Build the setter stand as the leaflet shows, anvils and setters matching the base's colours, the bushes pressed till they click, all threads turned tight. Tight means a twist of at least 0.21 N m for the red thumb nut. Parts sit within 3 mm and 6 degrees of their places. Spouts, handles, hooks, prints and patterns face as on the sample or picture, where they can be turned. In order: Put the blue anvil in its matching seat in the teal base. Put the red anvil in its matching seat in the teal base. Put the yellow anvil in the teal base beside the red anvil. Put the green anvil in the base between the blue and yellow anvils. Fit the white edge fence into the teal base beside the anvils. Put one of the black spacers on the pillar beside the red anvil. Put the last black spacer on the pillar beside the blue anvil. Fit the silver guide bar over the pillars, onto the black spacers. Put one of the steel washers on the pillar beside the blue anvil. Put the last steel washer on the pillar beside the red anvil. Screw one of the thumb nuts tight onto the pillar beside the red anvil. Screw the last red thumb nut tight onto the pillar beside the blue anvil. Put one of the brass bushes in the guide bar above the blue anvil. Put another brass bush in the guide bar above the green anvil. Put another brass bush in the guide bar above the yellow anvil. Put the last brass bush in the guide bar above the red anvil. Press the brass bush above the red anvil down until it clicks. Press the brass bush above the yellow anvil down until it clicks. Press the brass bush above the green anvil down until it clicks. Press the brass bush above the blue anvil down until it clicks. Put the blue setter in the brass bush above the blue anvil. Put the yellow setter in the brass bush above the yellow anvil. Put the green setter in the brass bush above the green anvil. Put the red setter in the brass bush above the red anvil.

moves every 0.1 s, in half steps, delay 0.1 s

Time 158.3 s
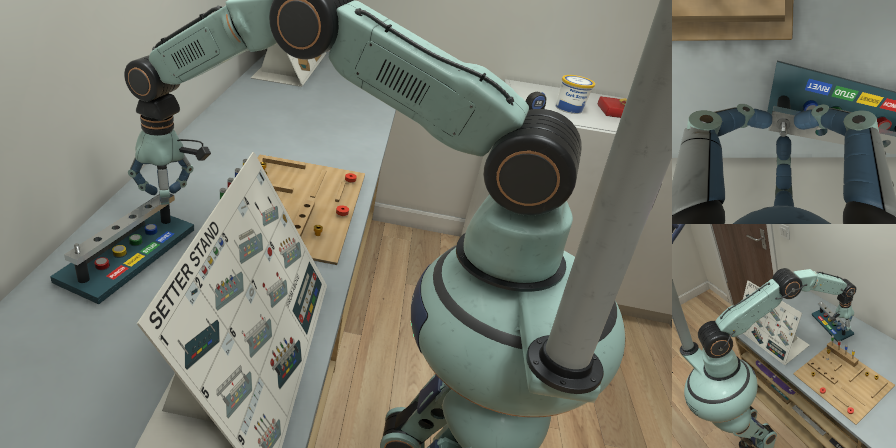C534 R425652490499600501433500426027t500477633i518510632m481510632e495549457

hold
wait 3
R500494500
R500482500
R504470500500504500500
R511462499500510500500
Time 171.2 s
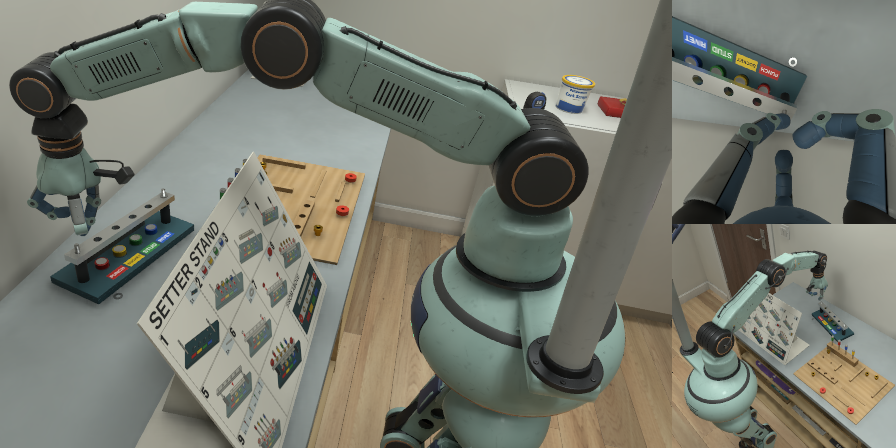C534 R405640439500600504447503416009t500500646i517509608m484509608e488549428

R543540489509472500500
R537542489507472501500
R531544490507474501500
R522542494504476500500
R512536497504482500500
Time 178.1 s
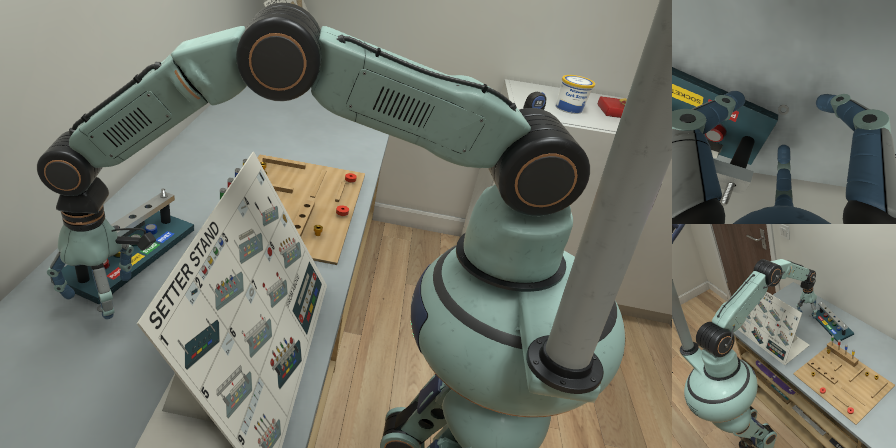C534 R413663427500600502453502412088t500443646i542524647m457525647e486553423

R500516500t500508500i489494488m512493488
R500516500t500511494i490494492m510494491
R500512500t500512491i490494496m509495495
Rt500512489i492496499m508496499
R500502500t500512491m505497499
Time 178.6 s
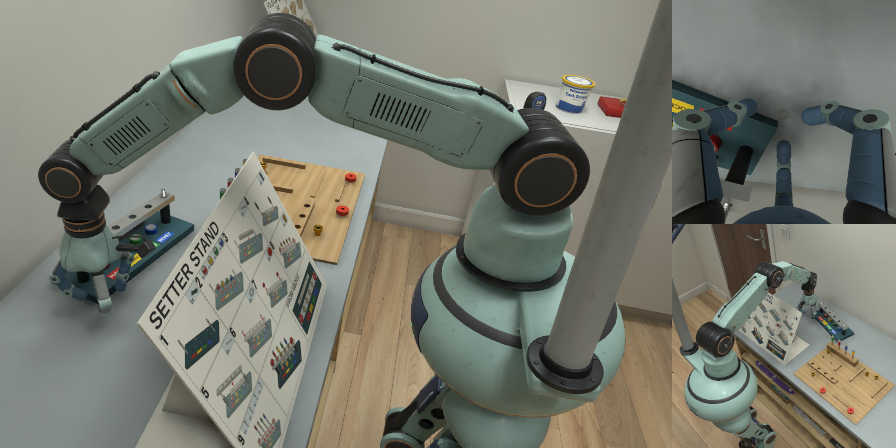C534 R413667427501600500449500414048t500460642i524514633m475514633e485556424

Rt500509495
Rt500507498m501499500
Rt500505499
Rt500505500
Rt500503500
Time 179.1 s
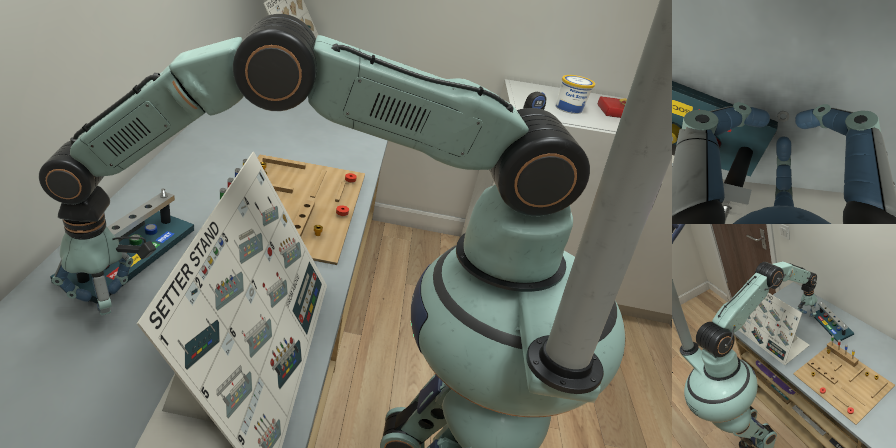C534 R413668427500600500450500414031t500475633i519512633m480511633e485556424

hold
hold
R499506498499500503500
R499514498
R500518500
R498518501501500502500
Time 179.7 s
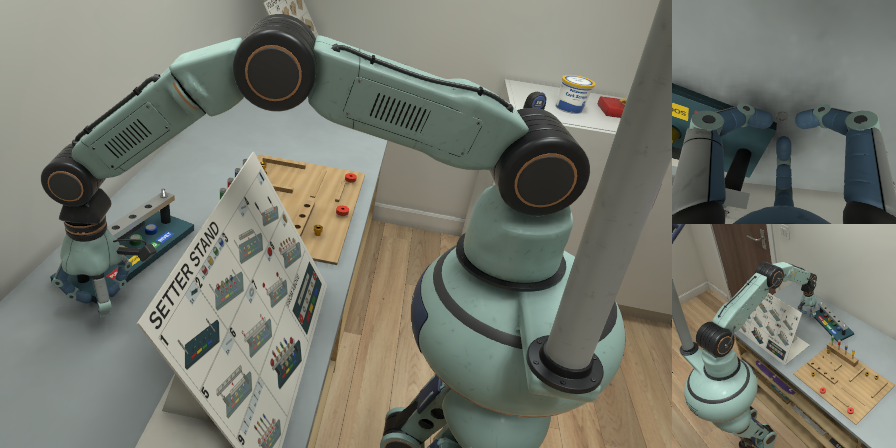C534 R412669426499600500450500414029t500477633i519512633m480511633e485557424

R499516498
R501514497
R500510500
hold
hold
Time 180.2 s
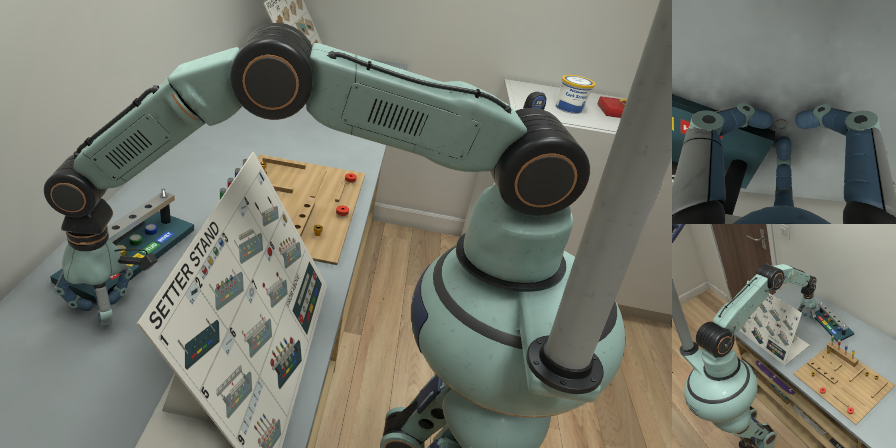C534 R412673426499600500450499414029t500478633i519511633m481511633e484559424

Rt500504500i496497500m505498500
hold
Rt500504500i496497500m504497500
Rt500504500i496497500m504497500
Ri496498500m504497500
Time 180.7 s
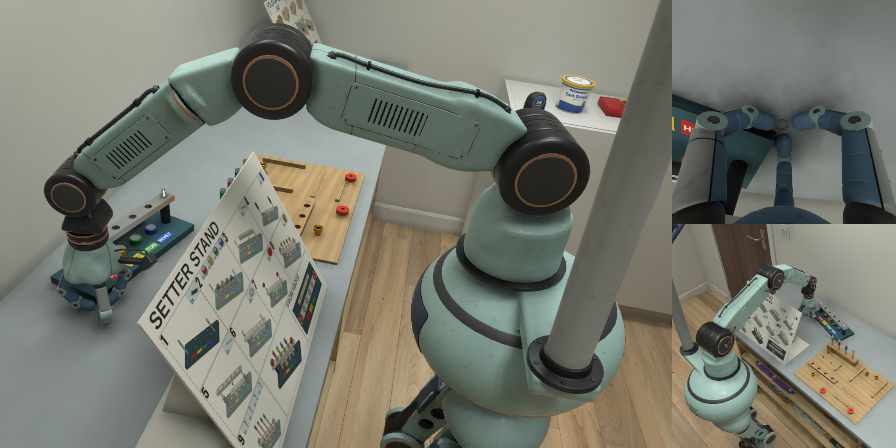C534 R412673426498600500450499414020t500482632i515509632m485509633e484559424

Rt500504500i496498500m504498500
Rt500504500i496498500m504498500
Rt500504500i496498500m504498500
Rt500499500i499500500m501500500
Rt500501498i497498497m503498497
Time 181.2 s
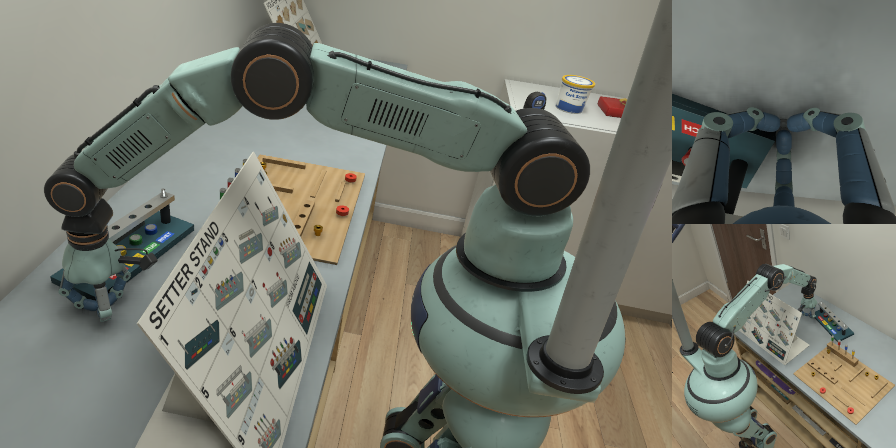C534 R412673426498600500450499414010t500486633i511506633m489506633e484559424

hold
R500496500t500503499i497498498
R500490500m503498499
R500482500
R500478500
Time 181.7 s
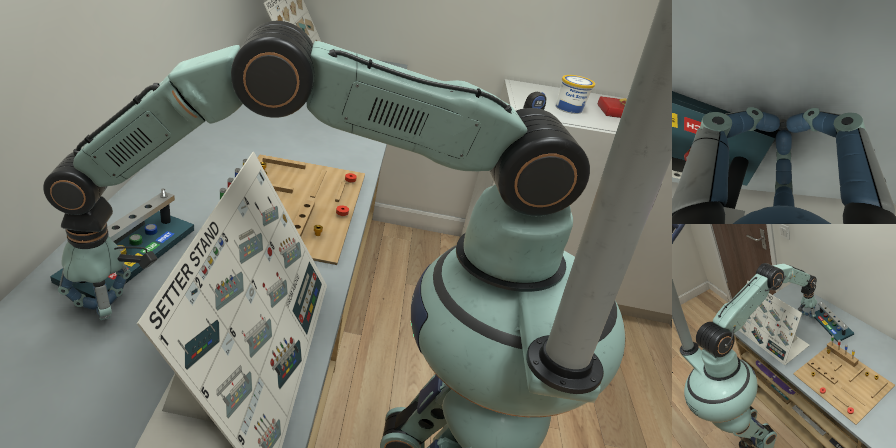C534 R412671426498600500450499414010t500486633i511506632m489506633e484559424

R500474500500502500500
R500468500500504500500
R499464503500506500500
R495460504499508498500
R493458508499508498500
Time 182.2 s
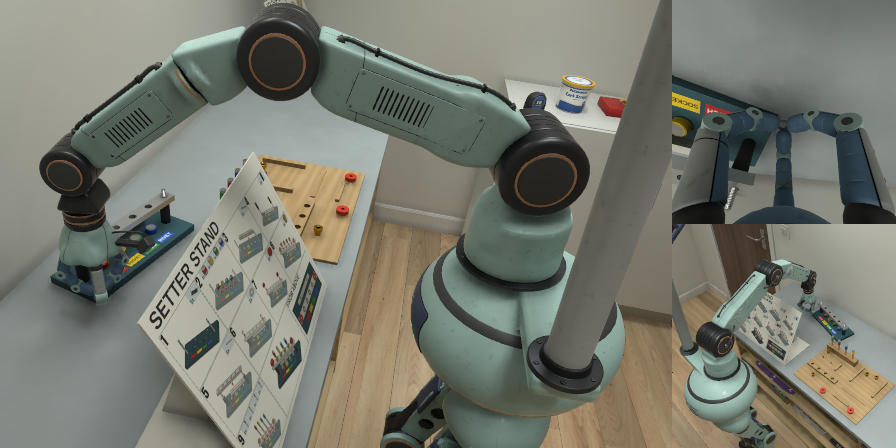C534 R412663427498600500446499416010t500486633i511506632m489506633e486553424

R490454511500508500500
R484450518500510500500
R480448523499510498500
R475448527499508498500
R472450531502508499500
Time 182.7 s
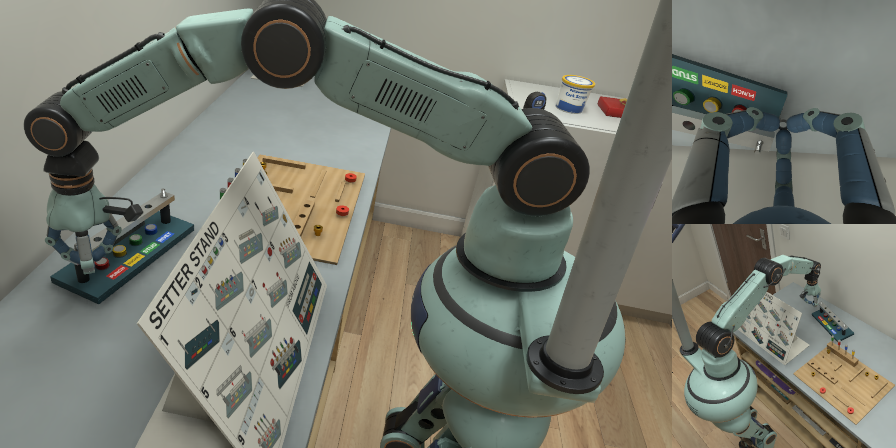C534 R408649431499600500439499420010t500486633i511506632m489506633e487549426

R469456534502510499500
R469468534500508500500
R477494526500506500500
R483516517500506500500
R492524506
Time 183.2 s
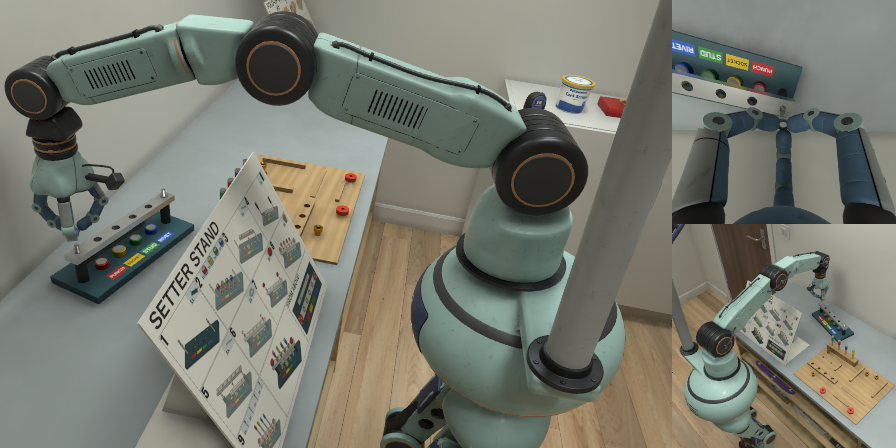C534 R401642439500600500434500425010t500486633i510506632m489506633e485557430

R498520501500500500500
R500514500
R500512500t500503498i498498499m504498497
R500508500
hold
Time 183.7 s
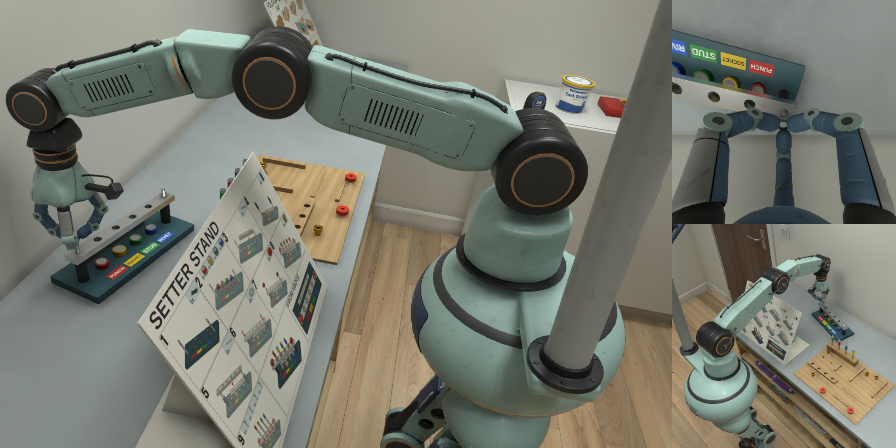C534 R400646440500600500433500426010t500486633i511506633m490506633e484562430

hold
R500500500
hold
hold
R500504500501500502500
R502508499
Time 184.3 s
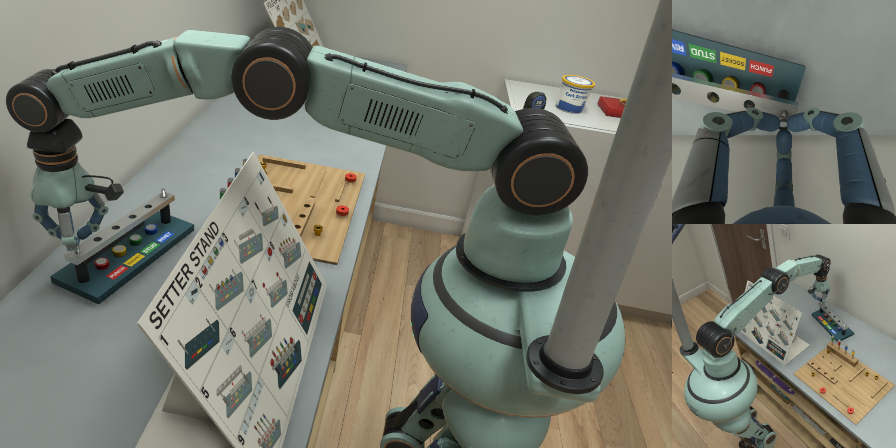C534 R400647440500600500433500426010t500486633i511506633m490506633e484562430

R502508499501500502500
R500508500
R500508500
R500510500
R500512500
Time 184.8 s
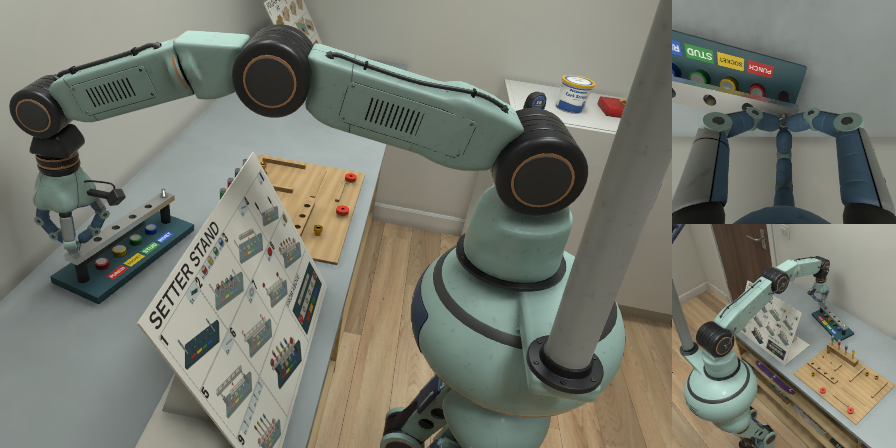C534 R400649440499600501433500426010t500486633i511506633m490506633e484561430

R498514501
R498514501m502497498
R500512500
hold
hold
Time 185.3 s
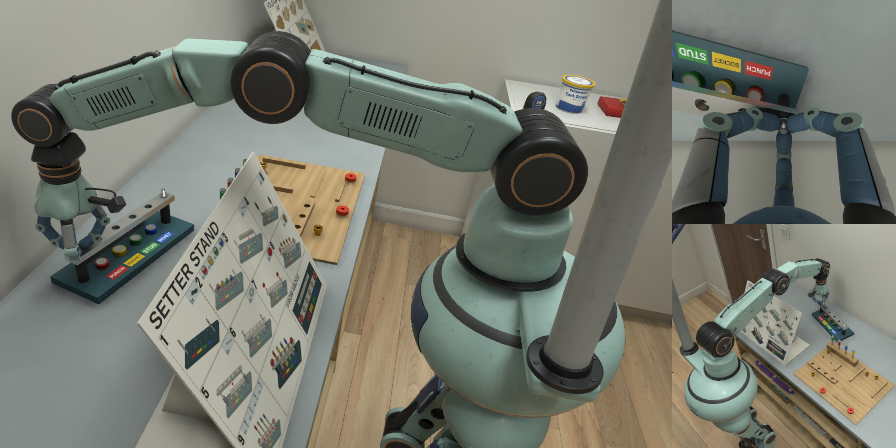C534 R400652440499600501433500426010t500486633i511506633m490506633e484564430

hold
Rt500502499i499499499m501499499
Rt500501500i499500500m501500500
Rt500498500i502501500m498501500
Rt500495500i504502500m496502500
Rt500493500i507504500m493504500
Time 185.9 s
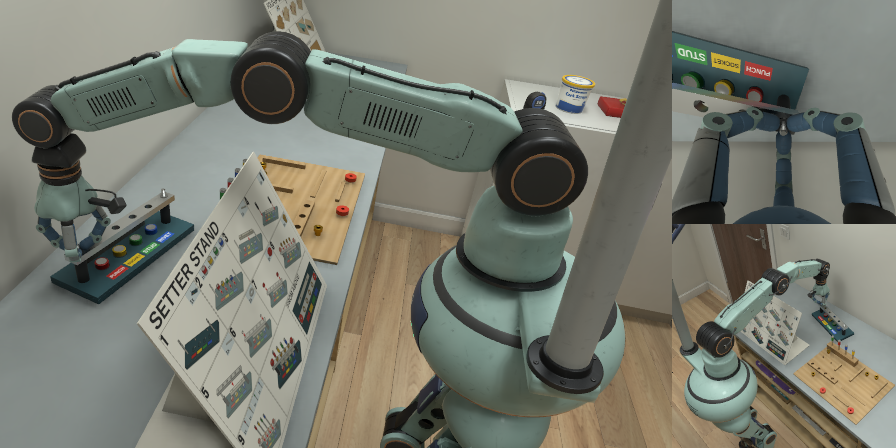C534 R400652440499600501433500426011t500485633i512506633m489506633e484564430

Rt500496500
Ri503502500
hold
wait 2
R500494500
R500486500
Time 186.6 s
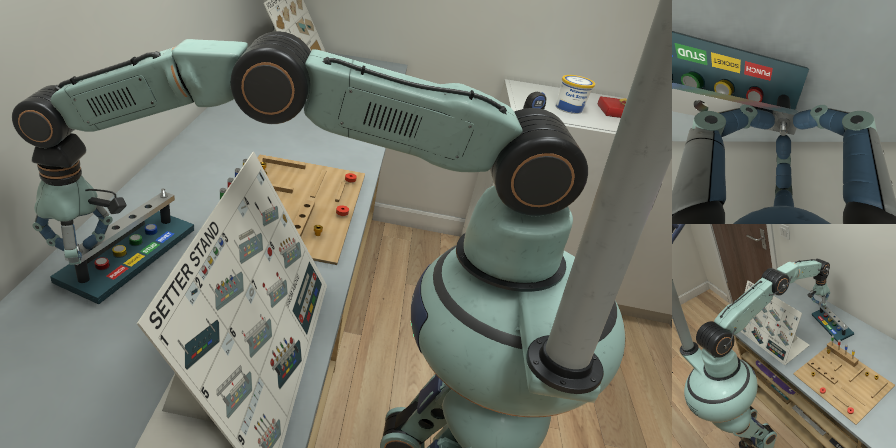C534 R400652440499600501433500426024t500480633i517510633m482510633e484564430

R500478500
R500472500
R500466500
R500468500
R500472500
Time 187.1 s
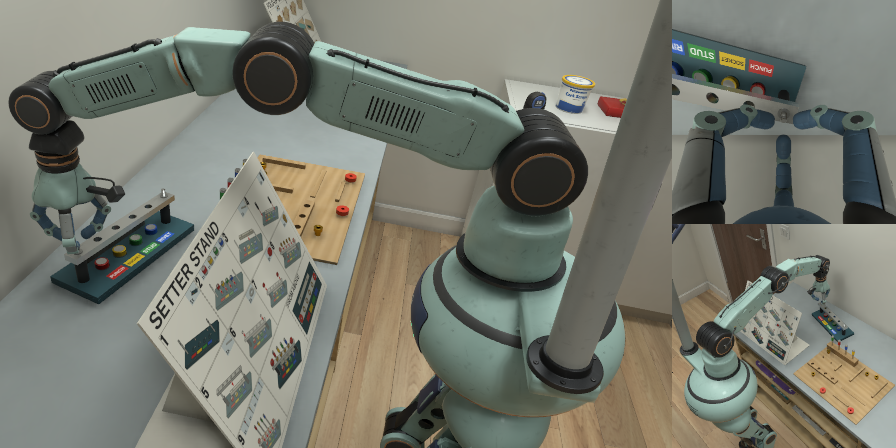C534 R400646440499600501433500426024t500480633i517510633m482510633e484560430

R500478500
R500486500
hold
hold
hold
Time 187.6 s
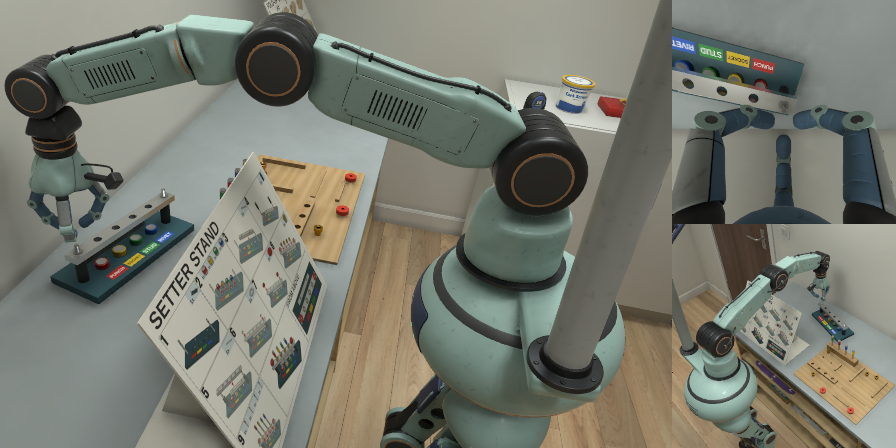C534 R400641440499600501433500426024t500480633i517510633m482510633e485557430

Rt500498502i502501502m498502502
Rt500485510i513508510m487508510
Rt500465515i533519516m468519516
Rt500448511i546527511m455526511
Rt500458504i540523503m460523503
Rt500473497
Rt500489497
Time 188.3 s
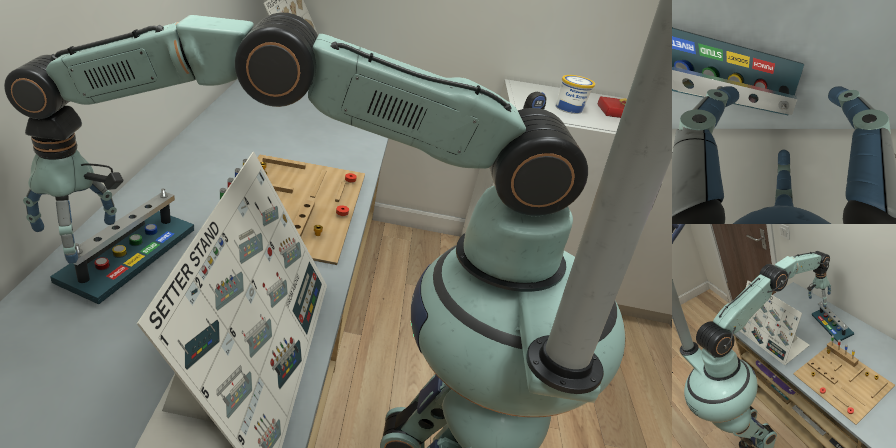C534 R400641440499600501433500426126t500429649i562535649m439535649e485557430

hold
hold
hold
R503488501498496501500t500513501i490494500m510494500
R507476506498492501500
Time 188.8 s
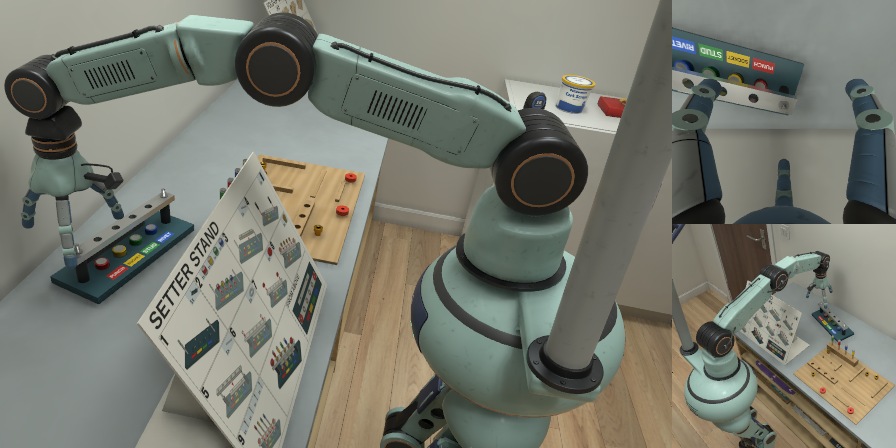C534 R400641440499600501433500426142t500418646i570541647m429541647e485557430

R519468513500488500500t500511500i492495499m509495499
R532470522500484500500t500506499i492496499m508495499
R549472535500482500500t500505499i491495499m509495499
R564480543500482500500t500505500i490495500m510494500
R577488552500482500500t500506500i490494500m511494500
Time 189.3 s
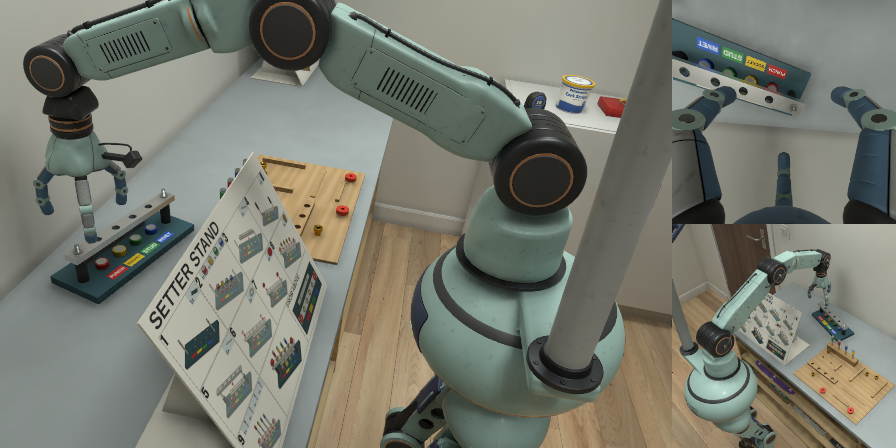C534 R407634445498600500443499418113t500435647i555532647m445532647e490543433

R585496560499480498500t500507500i490494500m511494500
R589502563499482498500t500508500i490494500m510494500
R589508563501482497500t500508500i490494500m510494500
R587510563501482497500t500508500i490494500m510494500
R587512563499482498500t500508500i490494500m510494500
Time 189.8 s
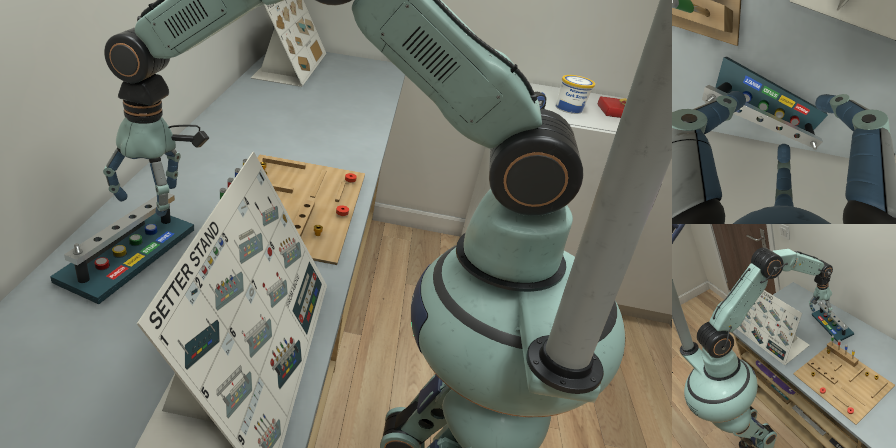C534 R428633459498600500457499410085t500444647i542524647m459524647e503525440

R588514561499482498500t500510500i489494500m510494500
R588516561502482499500t500512500i490494500m509495500
R588518561502482499500t500512500i495497500m504498500
R587518559499482498500t500512500i496498500m504498500
R590520560499482498500t500501499i497499499
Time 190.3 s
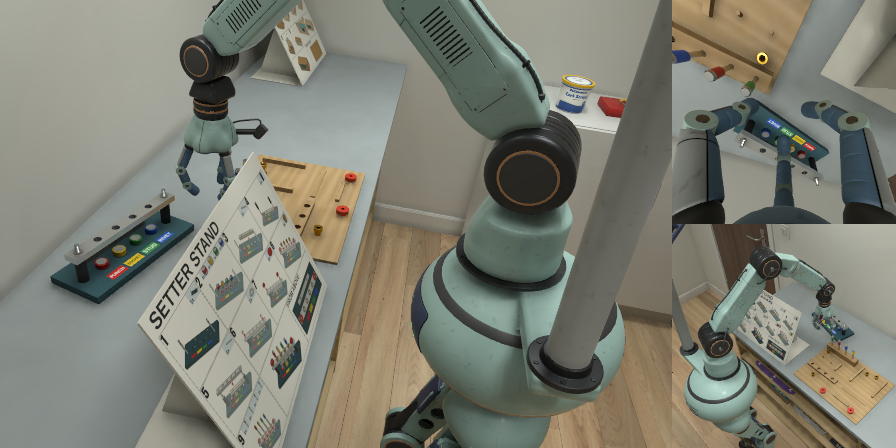C534 R454637478498600500475499403050t500461647i526515647m473515647e514517449

R589518558502482499500t500502499i494497498m506496498
R590520555502482499500t500501500i499499500m501499500
R587522554499482498500t500505500i497498499m503498499
R589522554499482498500
R589522554502482499500t500503501i502501501m498501501
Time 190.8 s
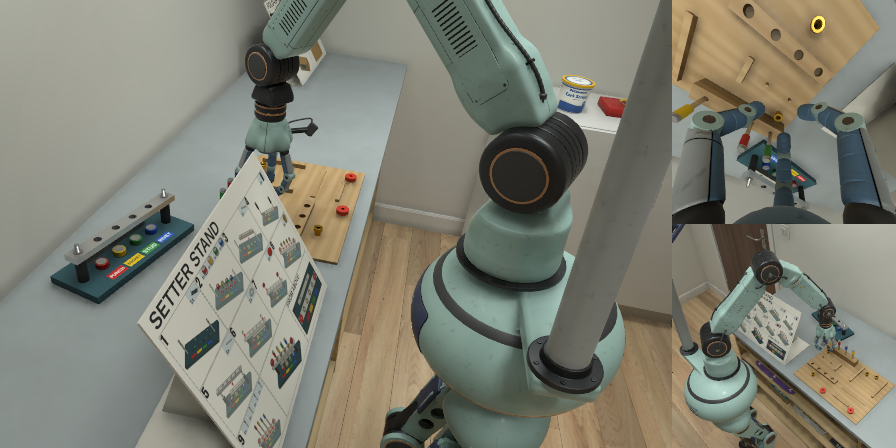C534 R479643495499600499493499400040t500468646i522513646m477513646e523514458

R592524550502482499500t500501500i500499500m501500500
R591526548502482499500t500502499i499499499m502499499
R586528544500482500500t500502500i502501501m498501501
R581528537500482500500m497502501
R569526530502480499500t500500501i503502501
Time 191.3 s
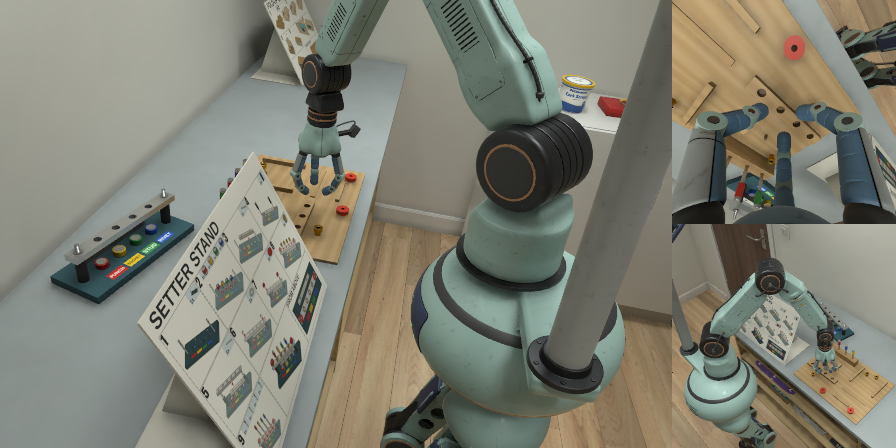C534 R504650508499600499510499400036t500472646i522512645m479512646e532514469

R557526524501482497500
R543528517501486497500
R529528511502490499500
R513524505500494500500
R503520501
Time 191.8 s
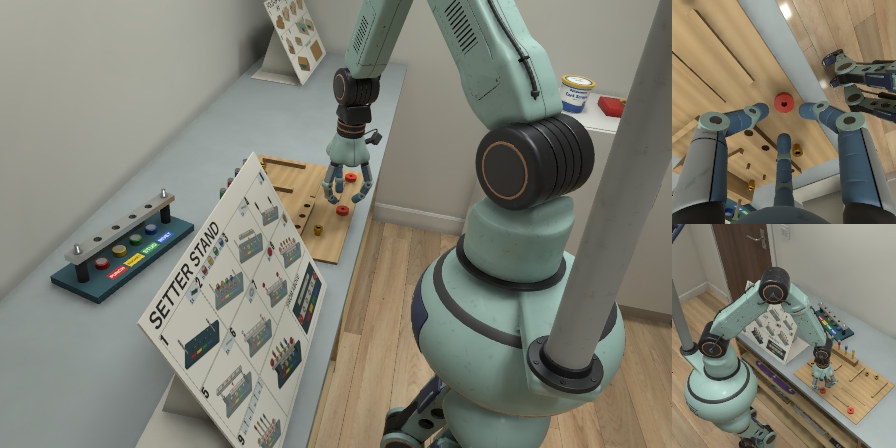C534 R519657515500600500525500403041t500472647i525514646m476514647e537518477

R498514501
R500510500
R500506500
R500504500
hold
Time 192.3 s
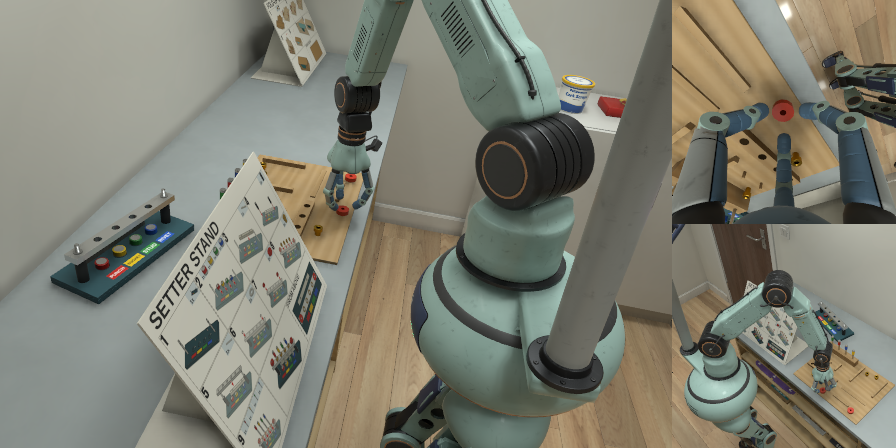C534 R519661515500600500525500403041t500472647i525514646m476514647e536520479

hold
hold
R501504502502500499500
R499510503503500501500
R499516503503500501500
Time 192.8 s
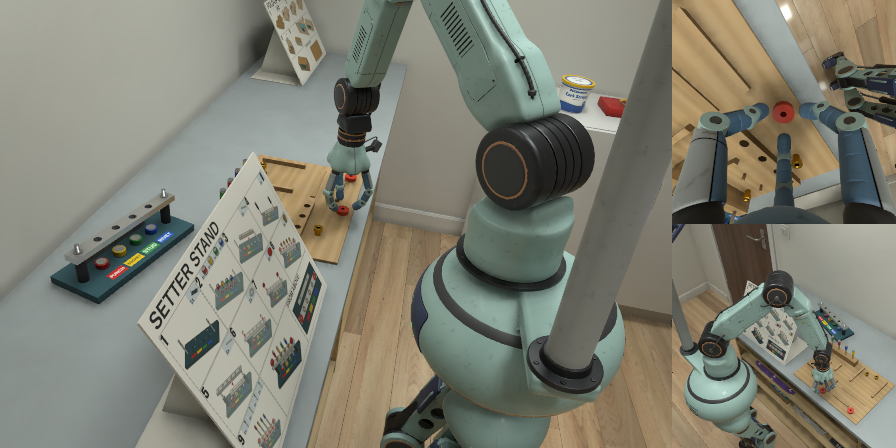C534 R519662515500600500525500403041t500472647i525514646m476514647e535521479

R501518502
R500518500
R500514500
R500508500
hold
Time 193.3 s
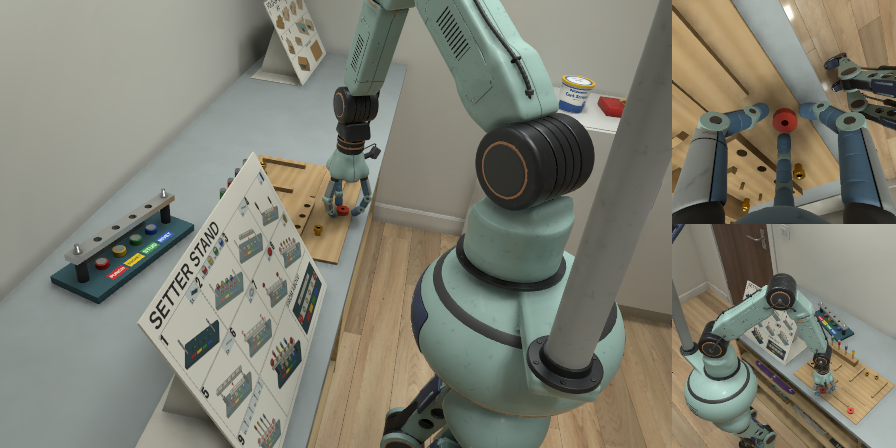C534 R519666515500600501525501403041t500472647i525514646m476514647e534524481

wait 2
Rt500506500i496498500m505497500
hold
Rt500506500i496498500
Rt500506500i496498500m505497500
Rt500506500i496498500m505497500
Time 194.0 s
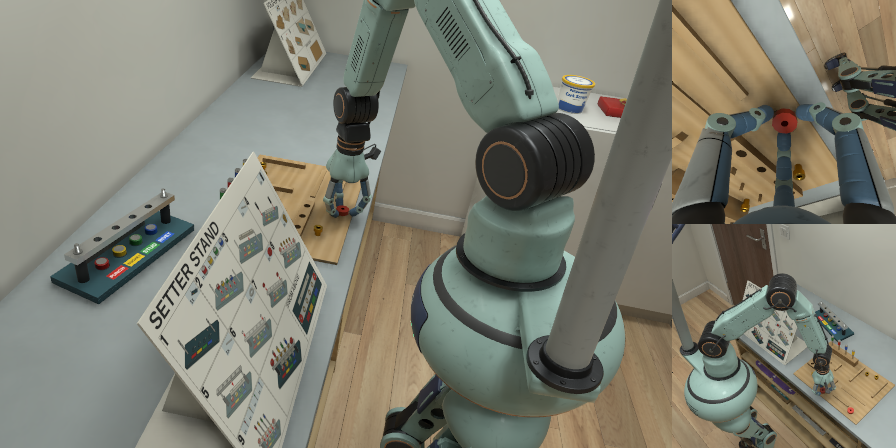C534 R519667515500600501525501403030t500478647i521512646m480512647e534524482

Rt500506500i496498500m505497500
Rt500503498i497498498m504498498
Rt500506496i492495496m509495495
Rt500510494i487492493m513492492
Rt500511495i486492493m514491492
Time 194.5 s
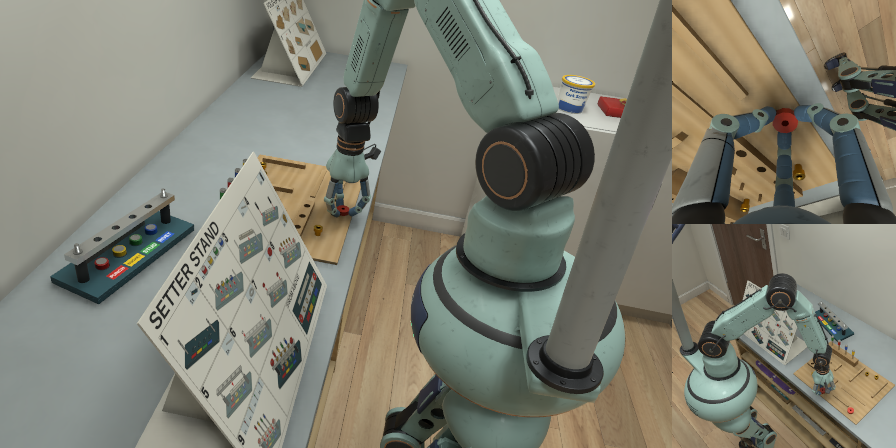C534 R519667515500600501525501403024t500481646i519511646m483510647e534524482

R497494499m513492493
R497482499499496498500
R490472493499490498500
R478464486502486499500m512491494
R462462476500484500500
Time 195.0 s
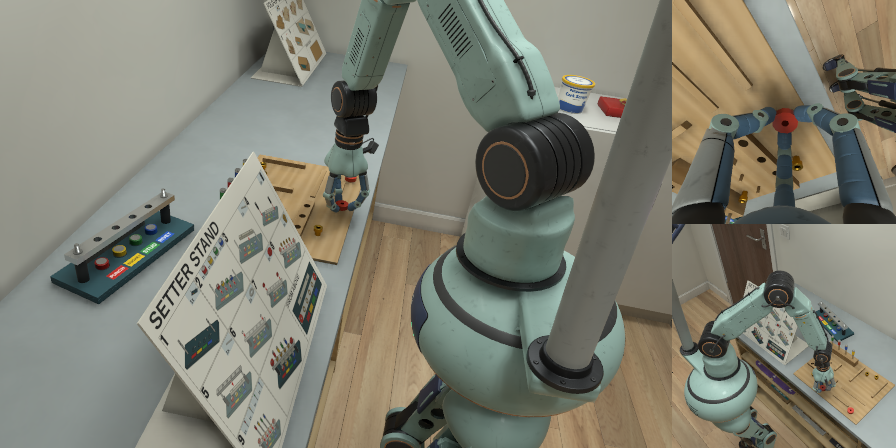C534 R518662514500600501530501405023t500481646i519510646m484510646e534522479

R447462467498484501500
R435464460498482501500
R423468452498482501500
R416470447500484500500
R410472445500484500500
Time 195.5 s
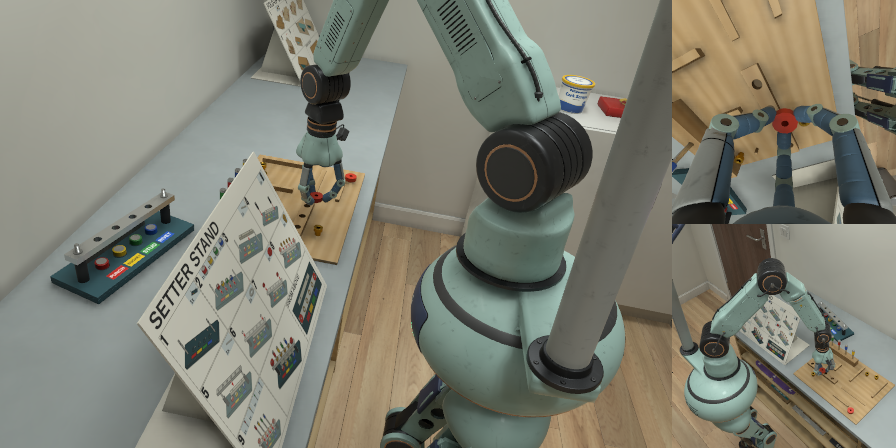C534 R500652503500600501545501411024t500481646i518511646m483510646e529515468

R410474445498484501500
R412478444498484501500
R412480444498482501500
R412480444499482503500
R410482445499484503500
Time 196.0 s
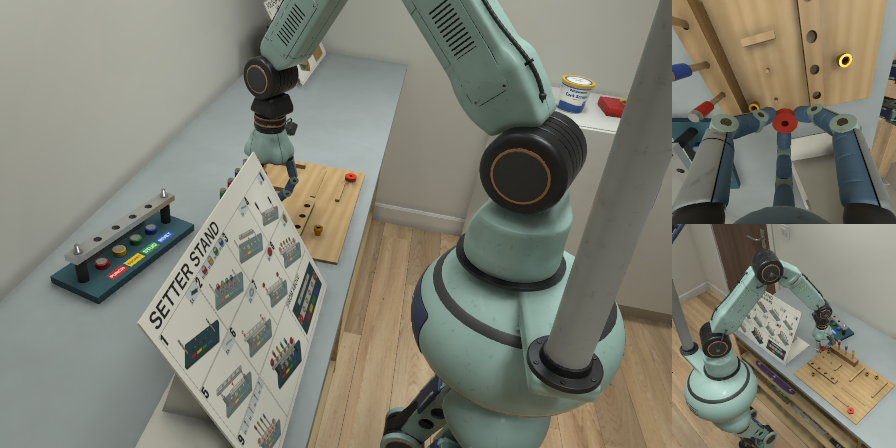C534 R475645487500600501559501419024t500481646i518511646m483510646e520514456

R410482445500484500500
R410484445500484500500
R408484444498484501500
R410484445498484501500
R410484445498484501500
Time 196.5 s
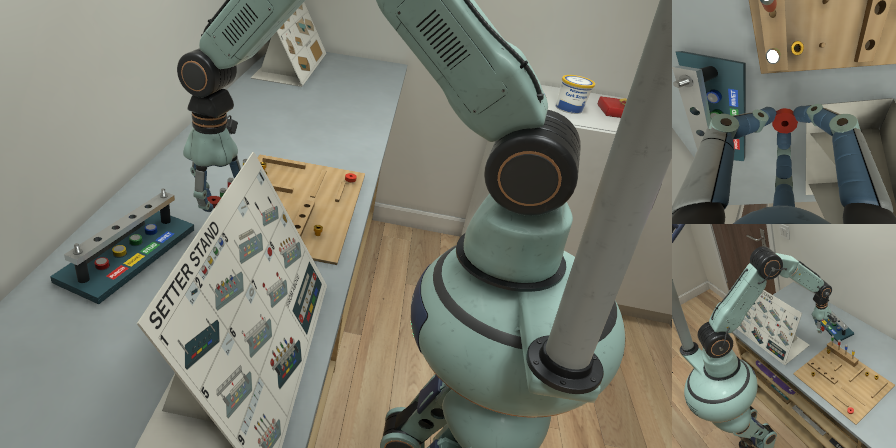C534 R450641471500600500571500430024t500481646i518511646m483510646e511519447

R410486445500484500500
R408488444501482502500
R409488443499482503500
R409490443498484501500
R410492445498484501500
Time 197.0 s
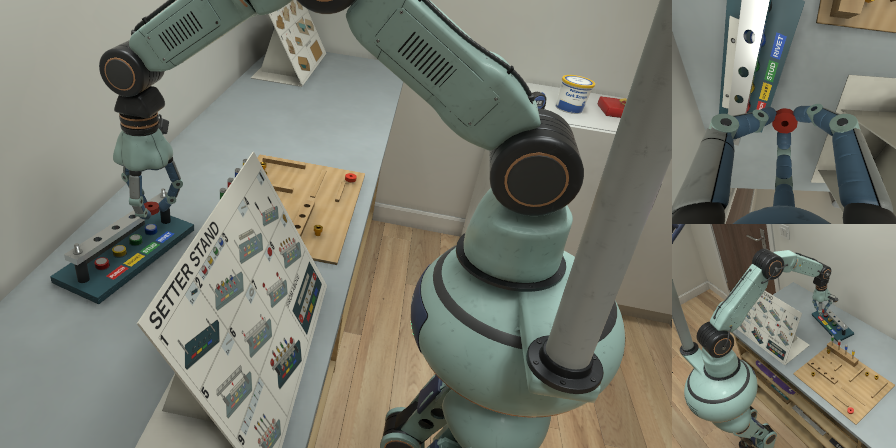C534 R428637457500600500581500441024t500481646i518511646m483510646e500529438

R417494450500484500500
R426498455501484502500
R435502460499484503500
R448508469499486503500
R463516477499488503500
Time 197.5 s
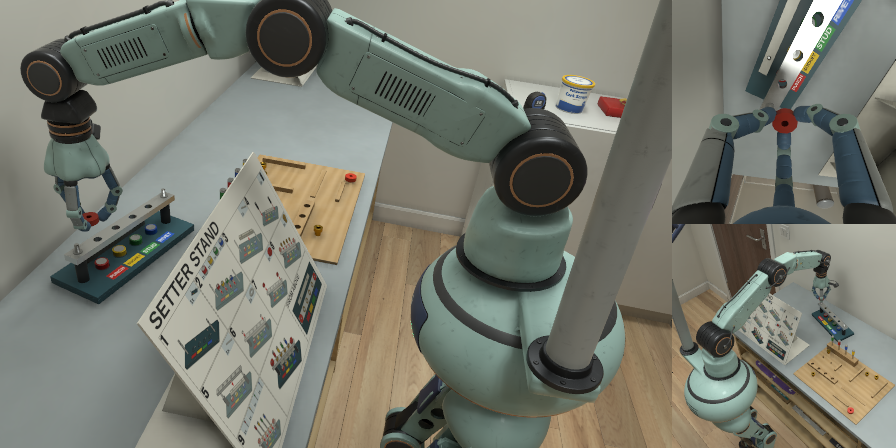C534 R405636442500600500590500455024t500481646i518511646m483510646e488548432

R479518488500492500500
R489520496
R497518499i488492494m513492493
R500514500
R500508500
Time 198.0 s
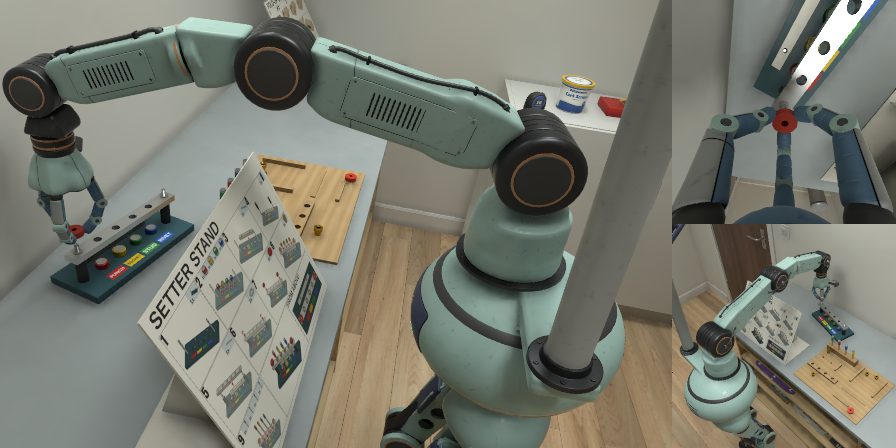C534 R400641440500600500592500460024t500481646i518511646m483510646e485559430

R500504500
hold
hold
hold
hold
R500504500501496502500
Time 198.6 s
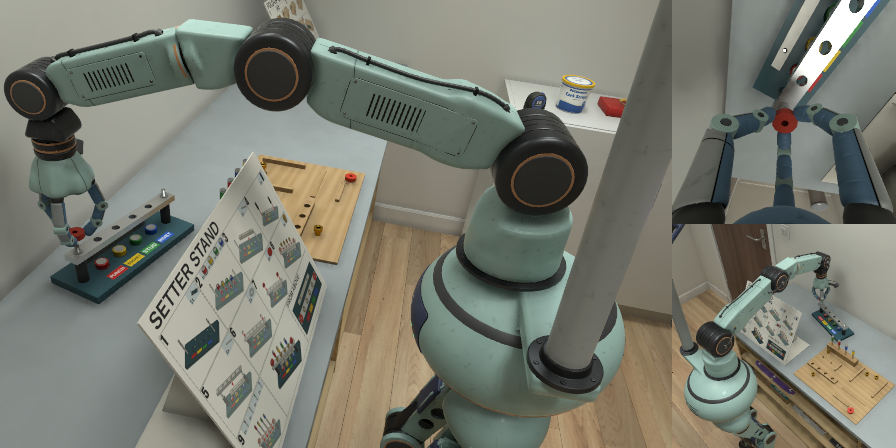C534 R401642440500600500591500460023t500481646i518510646m483510646e485559430

R500506500502494504500
R499508498501492502500
R499510498501492502500
R499512498
R500512500
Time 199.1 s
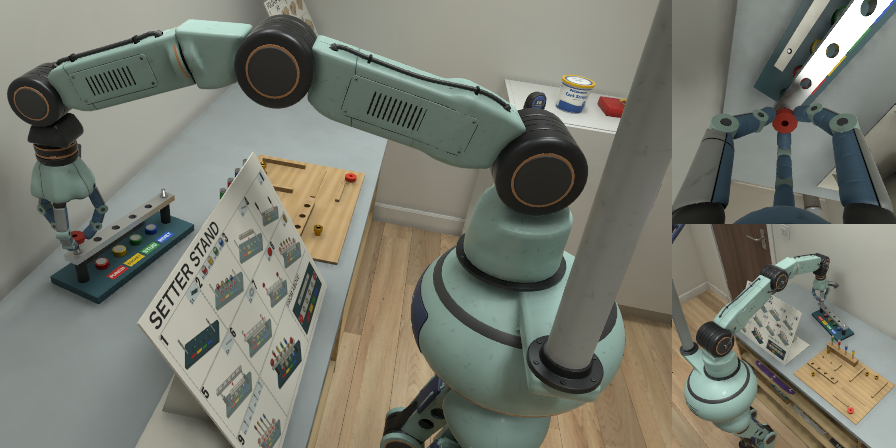C534 R400644440498600501594502465023t500481646i518510646m483510646e485558430

R498514501
R498512501
R500506500
hold
hold
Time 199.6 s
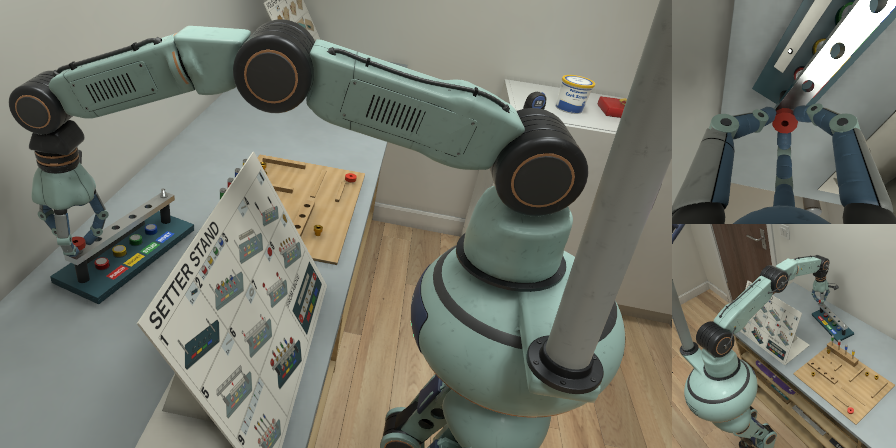C534 R400647440498600501594502465023t500481646i518510646m483510646e485560430

R500500500500510500500
R500500500500526500500t500510496m512491493
R500500500500548500500
R500500500501570502500
R500500500501588502500i489493495m511492494
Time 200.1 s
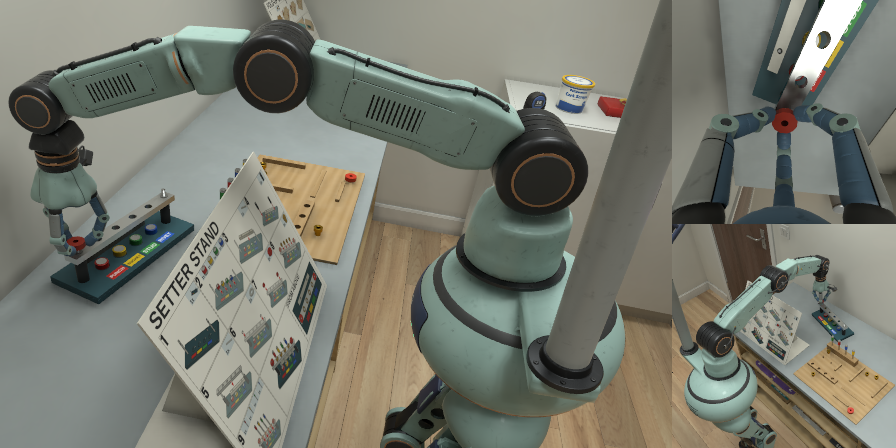C534 R400647440498600501580502441024t500481646i518510646m483510646e485560430

R500500500498598501500
R500502500498602501500
R500500500498604501500
R502498499499604503500
R502498499499606503500
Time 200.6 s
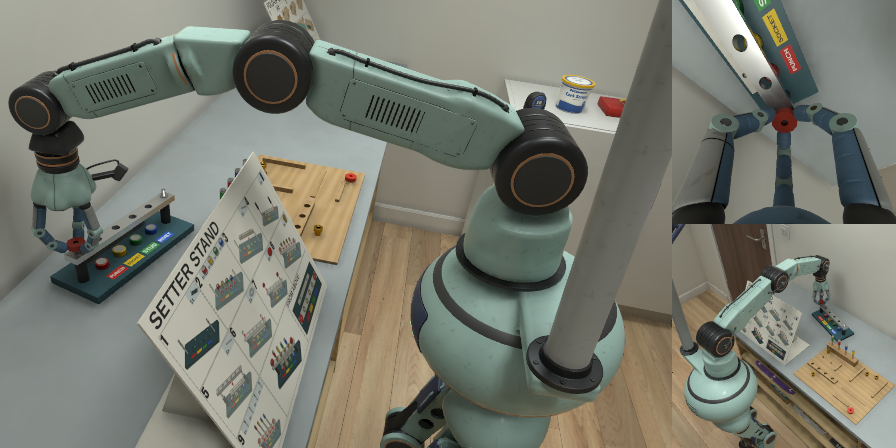C534 R400647440498600501499501400024t500481647i519510646m483510646e484560430

R502498499498604501500
R500498500498604501500
R499498498498606501500
R501498497498606501500
R499498498499602503500
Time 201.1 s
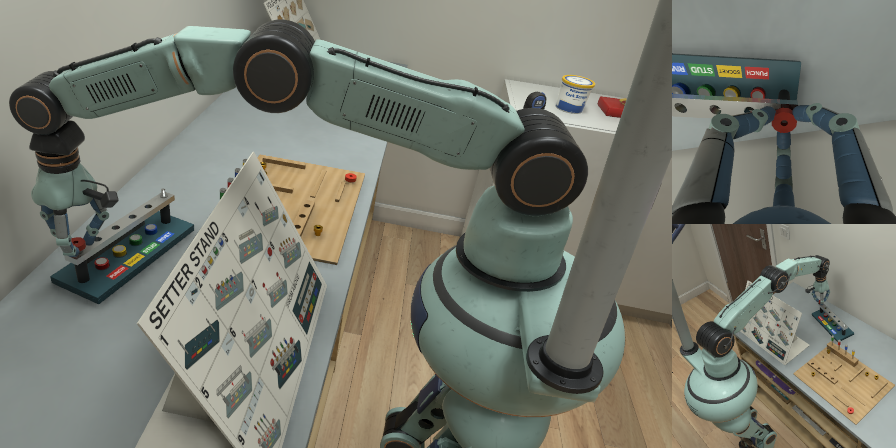C534 R400647440498600501420499440024t500481647i518509646m483509646e485560430

R499498498501606502500
R499498498499606503500
R499500498499606503500
R499498498499604503500
R499498498499604503500
